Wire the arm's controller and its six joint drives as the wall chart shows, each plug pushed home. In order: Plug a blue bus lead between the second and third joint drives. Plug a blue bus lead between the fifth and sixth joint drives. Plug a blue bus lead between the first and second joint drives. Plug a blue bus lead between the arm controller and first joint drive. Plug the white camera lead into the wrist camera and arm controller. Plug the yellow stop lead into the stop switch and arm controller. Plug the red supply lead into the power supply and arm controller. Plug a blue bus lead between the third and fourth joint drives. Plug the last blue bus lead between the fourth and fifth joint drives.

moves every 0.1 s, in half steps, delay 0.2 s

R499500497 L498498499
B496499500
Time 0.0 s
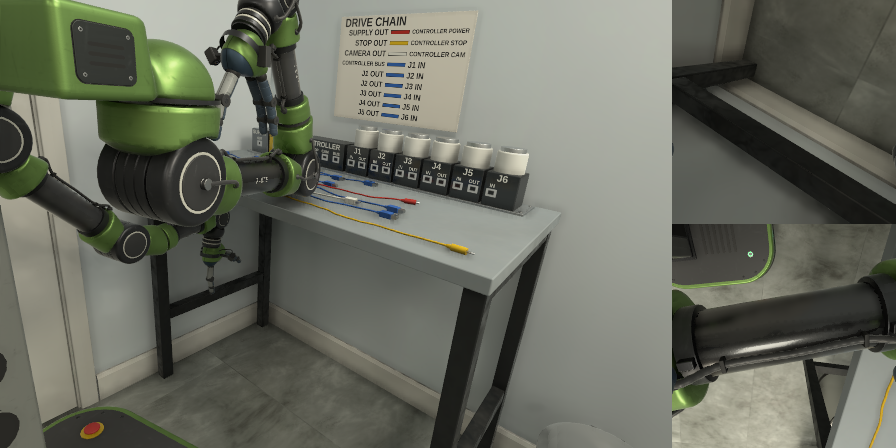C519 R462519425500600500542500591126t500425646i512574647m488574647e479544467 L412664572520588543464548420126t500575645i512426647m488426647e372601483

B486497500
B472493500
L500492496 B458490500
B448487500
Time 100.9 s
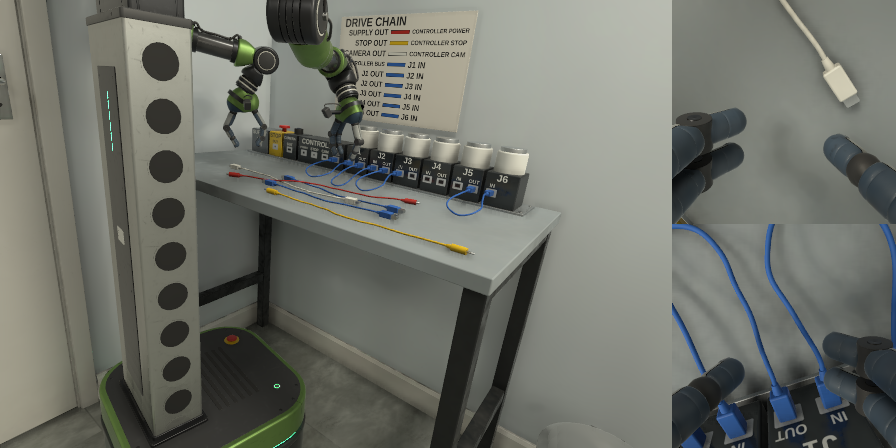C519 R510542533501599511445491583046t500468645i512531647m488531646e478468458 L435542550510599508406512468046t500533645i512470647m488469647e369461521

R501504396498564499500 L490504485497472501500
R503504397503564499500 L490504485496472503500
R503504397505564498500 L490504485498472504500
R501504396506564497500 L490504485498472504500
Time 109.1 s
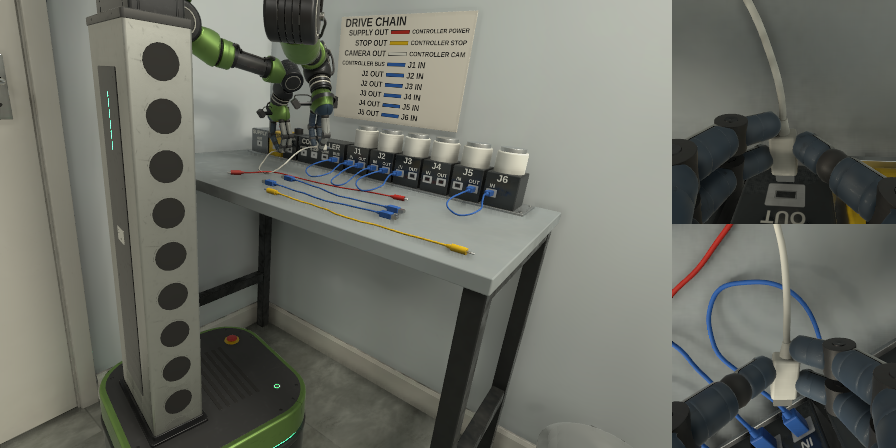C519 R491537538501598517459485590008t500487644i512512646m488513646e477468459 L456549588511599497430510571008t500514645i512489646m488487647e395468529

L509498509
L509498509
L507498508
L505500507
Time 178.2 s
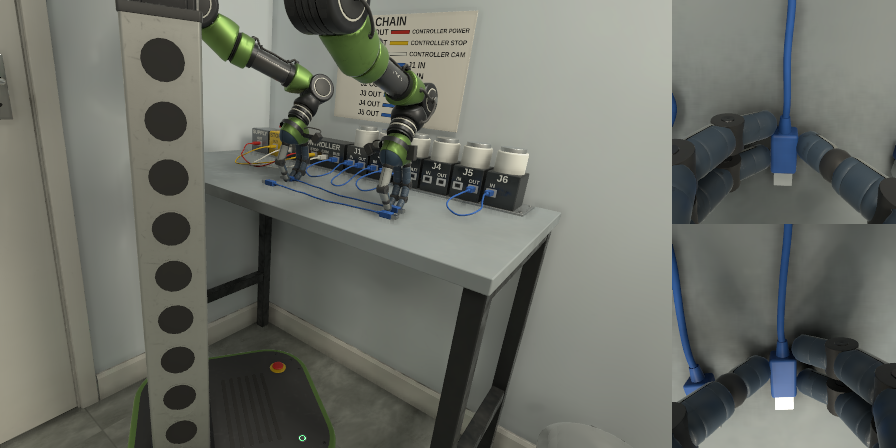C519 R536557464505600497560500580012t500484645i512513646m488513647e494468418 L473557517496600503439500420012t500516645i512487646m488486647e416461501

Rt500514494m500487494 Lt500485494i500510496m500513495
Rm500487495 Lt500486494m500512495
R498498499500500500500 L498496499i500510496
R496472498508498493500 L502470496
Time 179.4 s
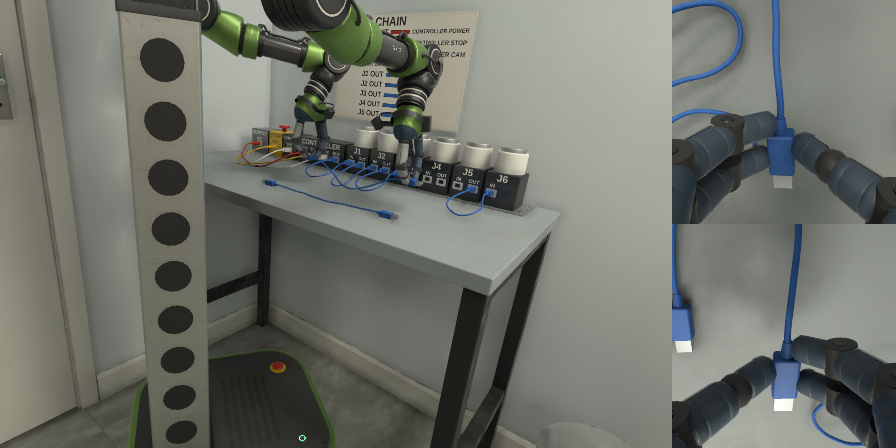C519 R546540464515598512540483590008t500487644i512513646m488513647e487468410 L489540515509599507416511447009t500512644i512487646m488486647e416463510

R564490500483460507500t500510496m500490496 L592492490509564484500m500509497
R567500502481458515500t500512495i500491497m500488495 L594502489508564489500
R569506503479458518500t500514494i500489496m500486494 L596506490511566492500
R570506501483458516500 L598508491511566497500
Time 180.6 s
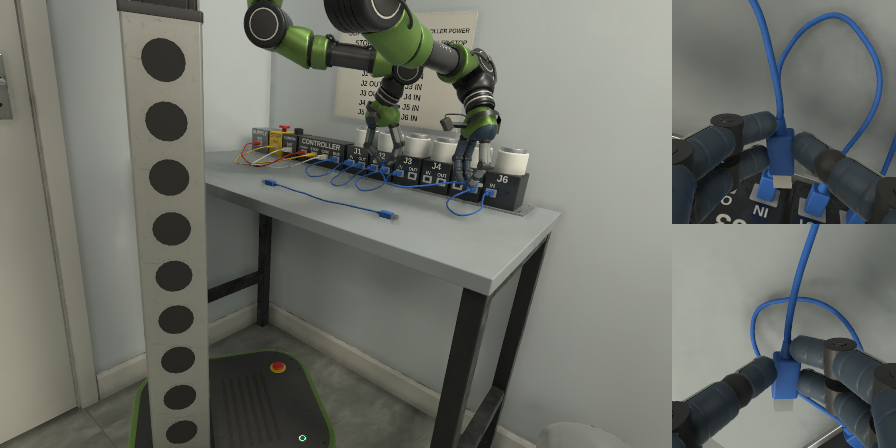C519 R579541465499600500471500596008t500488644i512512646m488513647e509464429 L539541511513599499418512556009t500512644i512487646m488486647e462467512

R523502499500484500500t500511496i500492497m500488496 L544546510t500486494i500511496m500513495
Rt500510496i500493497m500490496 L518536512500508500500
R498498499
hold
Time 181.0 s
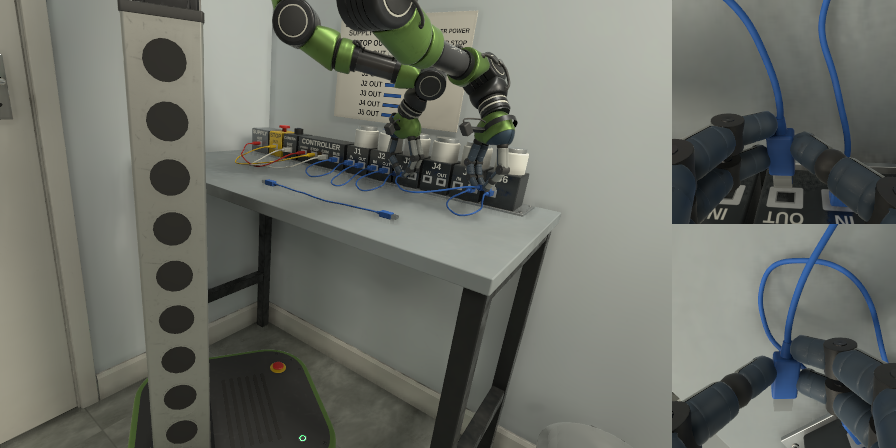C519 R585542465499600500459500591009t500487644i512512646m488513647e512463430 L549549512510599497430509571008t500512644i512488646m488486647e474465511

L497500501t500491496i500507497m500509496
L498500499501500498500
hold
Lm500509497
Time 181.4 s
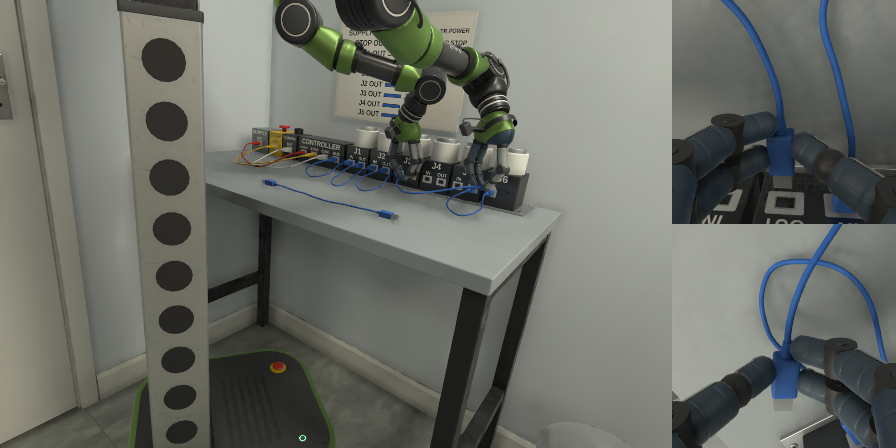C519 R585542465499600500459500591009t500487644i512513646m488513647e512463430 L549549513510599497430509571009t500512644i512487646m488486646e474464511

hold
L500498504
L505498512
L509498516502498501500
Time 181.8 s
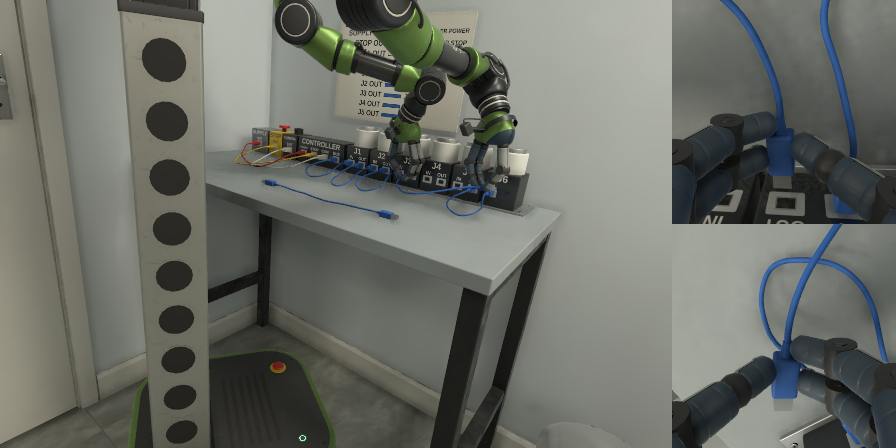C519 R585542465499600500459500591009t500487644i512513646m488513647e512463430 L549549513510599497430509571009t500512644i512487646m488485647e474464511

L512498516
L510498515
L508498511500500500500
L506498510
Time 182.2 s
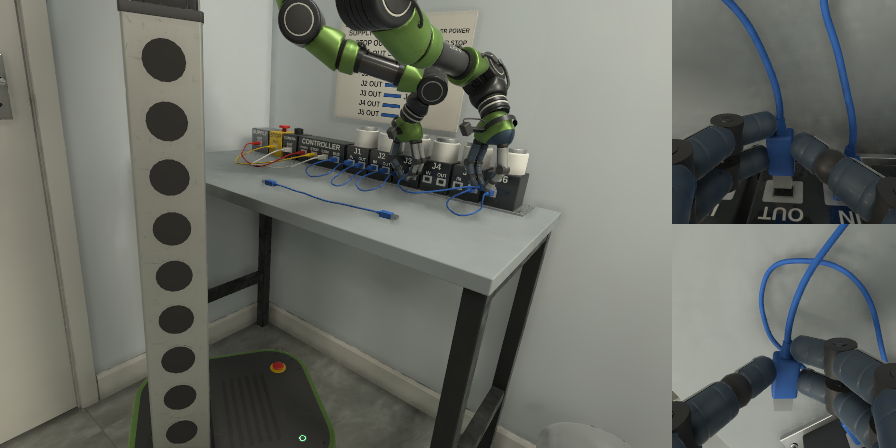C519 R585542465499600500459500591009t500487644i512513646m488513647e512463430 L551549515510600498429508570009t500512644i512487646m488485647e476464511

L506498510
hold
L503498506t500489496i500509497m500511496
Lt500488495i500510496m500512496
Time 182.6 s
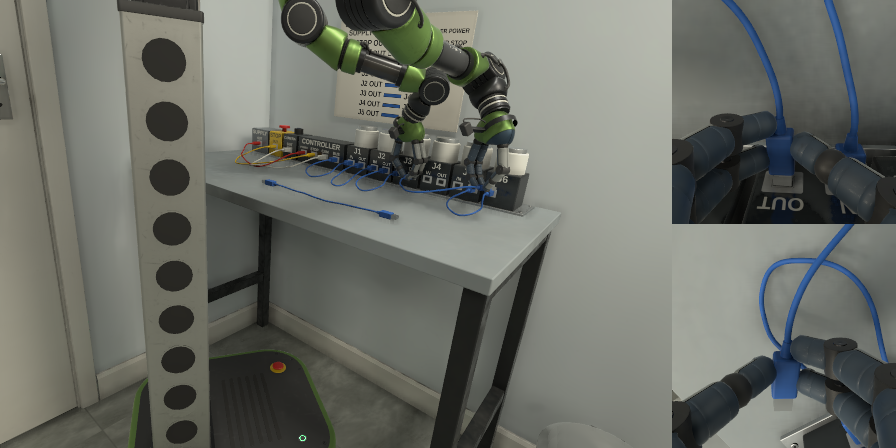C519 R585542465499600500459500591009t500487644i512513646m488513647e512463430 L552549516510599498429509570009t500512644i512487646m488485647e478463511

Lt500486494i500511496m500513495
L501500503
hold
hold
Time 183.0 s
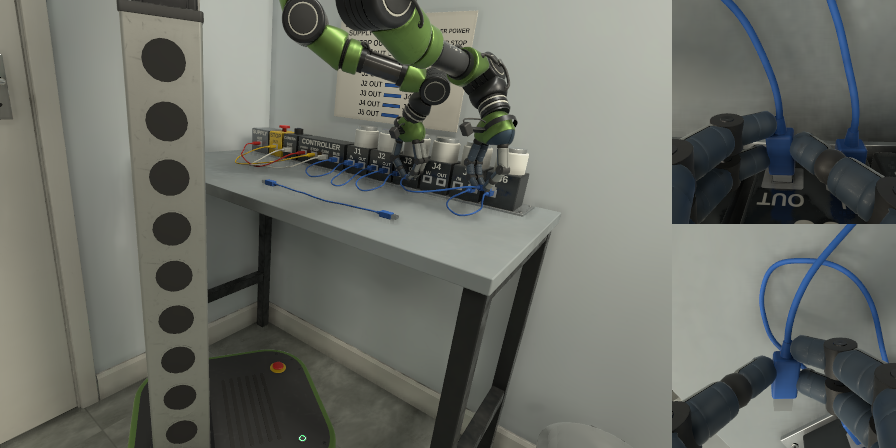C519 R585542465499600500459500591009t500487644i512513646m488513647e512463430 L552549517510600498429508570008t500512644i512487646m488486647e478463511

L502498505
L504498509
L508498511
L510498515
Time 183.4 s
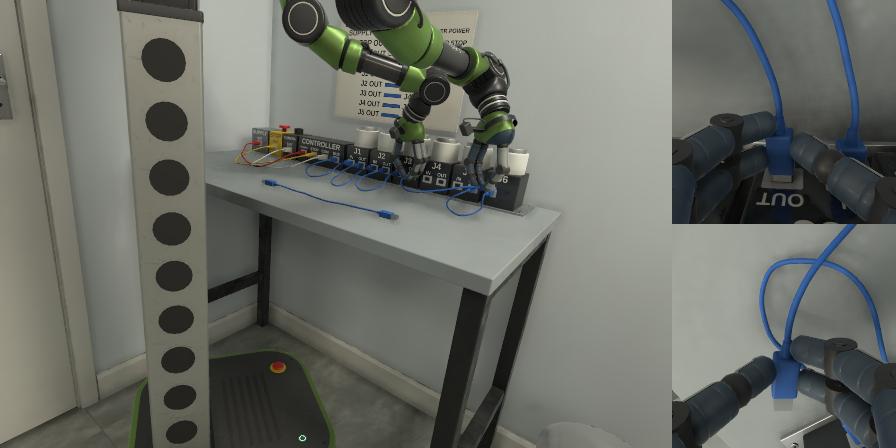C519 R585542465499600500459500591009t500487644i512513646m488513647e512463430 L552549517510600498430508570008t500512644i512487646m488485647e478463512

L512498516
L515496519
L516496520
L513498518
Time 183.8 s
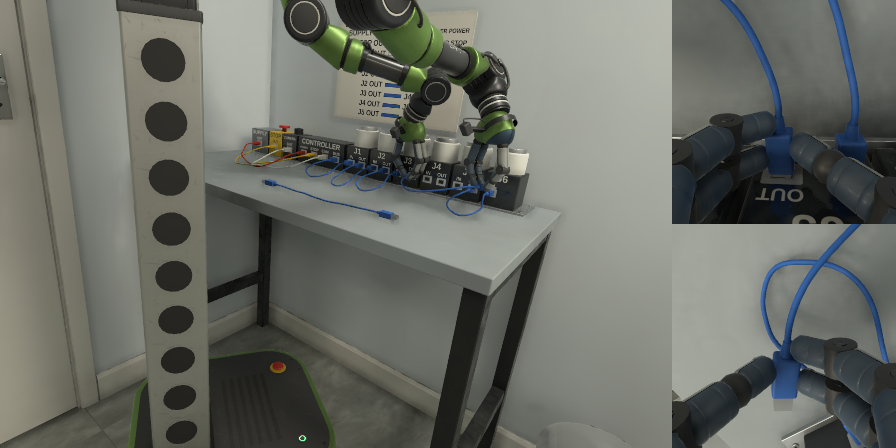C519 R585542464499600500459500591009t500487644i512513646m488513647e512463430 L553549518509600497430508571008t500512644i512487646m488485647e480463512

L514498517
hold
L510498510
L506498506
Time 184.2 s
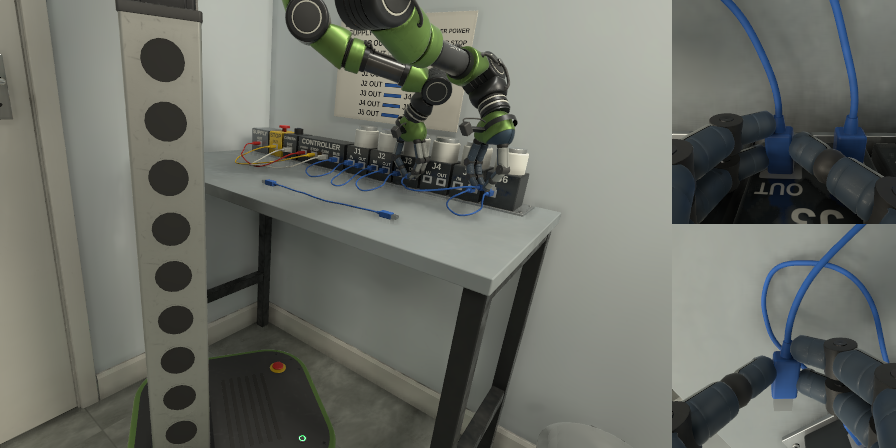C519 R585541464499600500459500591009t500487644i512513646m488513647e513463430 L553549519509600497430508571008t500511644i512487646m488485647e480462512

L502500501
L499500497
L499500497
hold
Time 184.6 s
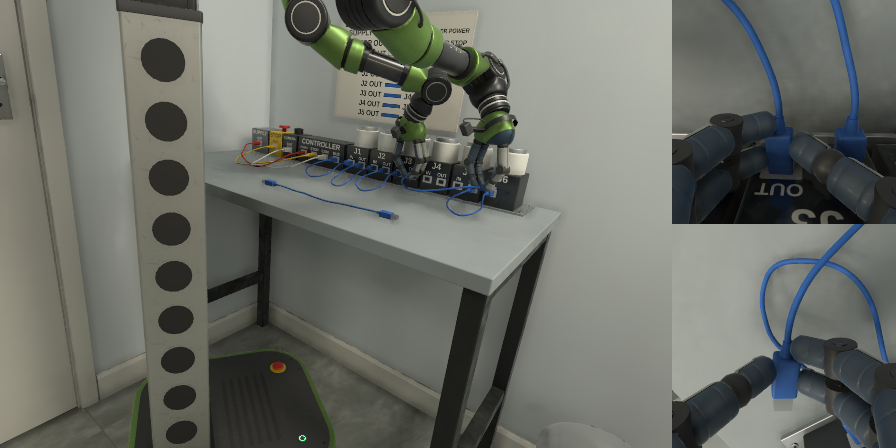C519 R585542465499600500459500591009t500487644i512513646m488513647e513463430 L553549518509600498430508571008t500511644i512487646m488485647e479463512

hold
R497498501 L501496498t500487494
R496498503500498500500 L502490496t500495497i500504498m500506497
R495498504 L503478495t500509500i500492500m500494499
R493500505501496498500 L498466492t500519501i500483500m500485500
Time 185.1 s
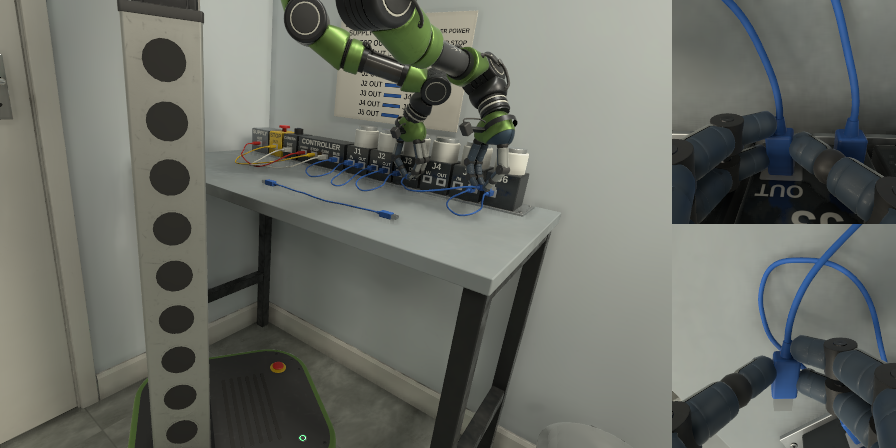C519 R585542465499600500459500591009t500487644i512513646m488513647e512463430 L553549518510600498429508570008t500512644i512487646m488485647e479463512

R487500511501494498500 L479454484500498500500t500520501i500481500m500483500
R481500519503490499500 L449456477499492502500i500486501m500487501
R467498541504480500500 L412466482498478499500t500506500i500494500m500494500
R453500559507470499500 L383482494499464497500t500501500
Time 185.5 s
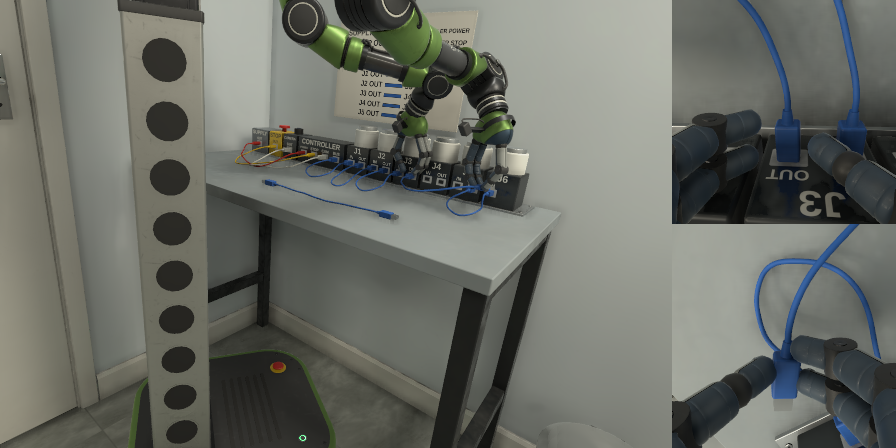C519 R584542466500600500457500590009t500487644i512513646m488513647e511463430 L552544516510600498429508570040t500530645i512472646m488472646e474464512

R442500573507462499500 L361494505498454492500
R439500580507458499500 L354500510496450486500
R438500582508458502500 L353500512495450488500
R436502581508458502500 L356500511493450492500
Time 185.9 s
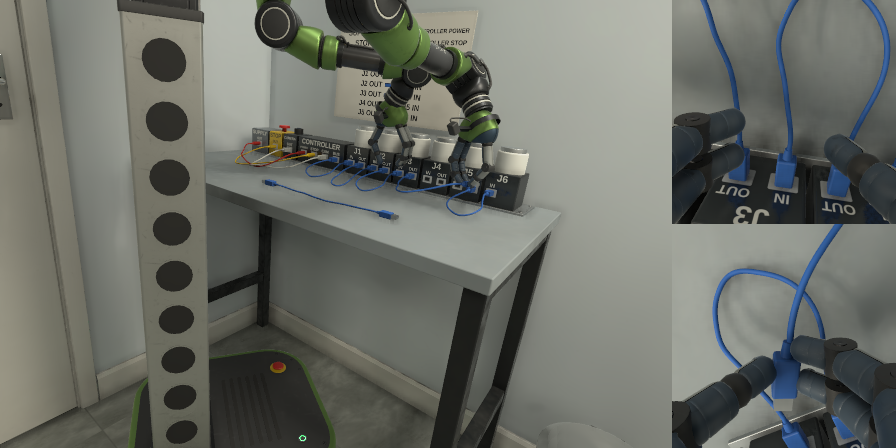C519 R577542476500600503442497581009t500487644i512513646m488513647e506464430 L533540515513599499417511554046t500533645i512469646m488469646e452468513

R438502582508458502500i500492497m500489496 L357500509493450496500
R440502581508458502500i500493497 L357502509493450501500
R443508581510460503500 L357500509493450505500
R449516577509462505500 L364500508494452508500
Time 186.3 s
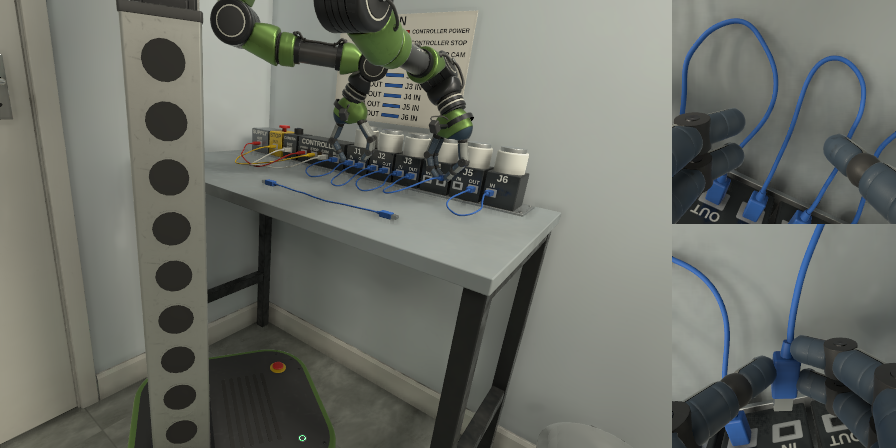C519 R566542491497600507423494564009t500487644i512512646m488513647e503465432 L509541517518598501405518527046t500533645i512469646m488469646e428466514

R468530560505474503500 L390500507495462509500
R489538542504486502500t500511496i500492497 L424500502496474507500
R502532522t500513495i500490497m500487495 L461500502498486504500
Rt500514494i500489496m500486494
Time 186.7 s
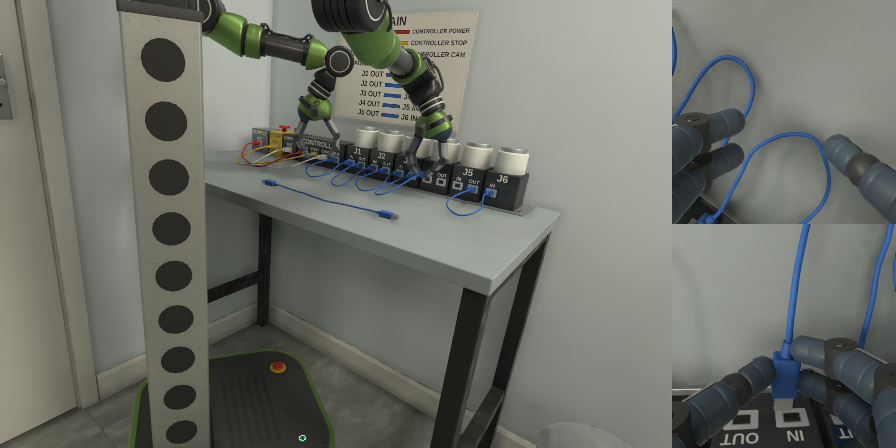C519 R558546503494599509413490548009t500487644i512513646m488513647e504463437 L487541519514599501401514501046t500532645i512469646m488469646e413461510

Rt500512495i500491497m500488495
Rt500510496i500493497m500490496
hold
R497498496
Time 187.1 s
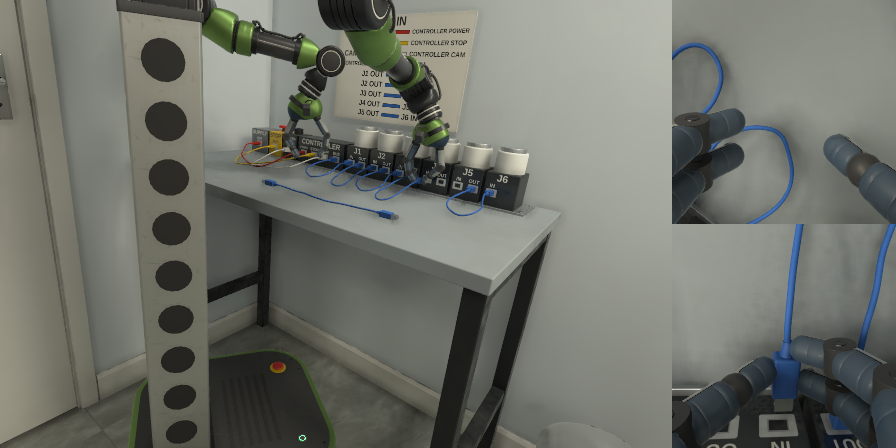C519 R559549505493599510412489547008t500487644i512512646m488513647e505462438 L484541519513599501401513497046t500532645i512469646m488469646e411461510

hold
R501500498
R506500506498500499500
R512500511499502497500
